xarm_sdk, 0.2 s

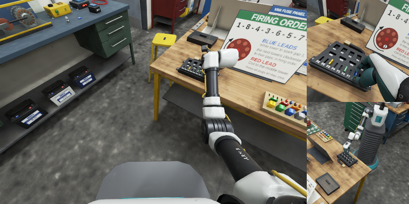R 666 -324 49, 16 22 -96, 82 -58 0, 6, tips 16 31 125, 17 60 126, 7 43 68, -9 40 59, -21 40 54. Base. Camera 102 -4 531, 59 -1 -81, -1 -100 0
arm.set_servo_cartesian([665.6, -324.3, 49.2, 179.9, -15.5, 54.8])
arm.set_gripper_position(51)
arm.move_thumb(15.8, 31.0, 124.7)
arm.move_index(16.6, 60.1, 125.7)
arm.move_middle(6.8, 43.5, 67.6)
arm.move_ring(-9.5, 40.2, 59.5)
arm.move_little(-21.2, 39.6, 54.3)
base.move(0.0, 0.0, 0.0)

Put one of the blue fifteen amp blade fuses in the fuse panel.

arm.set_servo_cartesian([665.6, -324.2, 49.0, 179.8, -15.4, 54.9])
arm.set_gripper_position(0)
arm.move_thumb(16.4, 44.2, 121.0)
arm.move_index(18.3, 46.3, 121.1)
arm.move_middle(6.8, 43.4, 65.4)
arm.move_ring(-9.5, 40.4, 57.5)
arm.move_little(-20.9, 40.0, 53.1)
base.move(0.0, 0.1, 0.0)
